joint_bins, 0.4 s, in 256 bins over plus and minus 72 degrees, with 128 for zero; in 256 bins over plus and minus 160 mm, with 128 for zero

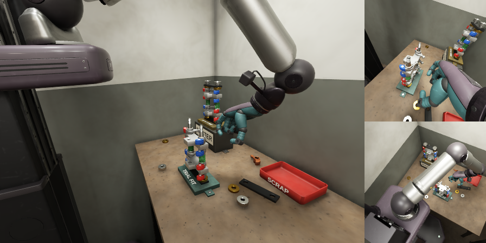R joints 20 75 -11 71 -145 -77 48, 440 -127 157, -39 1 -92, -2 100 2, 28, tips 16 17 108, 16 76 108, 6 43 74, -10 40 66, -21 39 59. Torso joints 901. Base. Camera 165 -512 372, 33 89 -30, 93 -36 -6

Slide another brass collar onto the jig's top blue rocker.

124 156 112 95 136 119 112 77 128 127 127 128 129 128 128 128 128 128 128 128 128 128 128 129 128 128 128
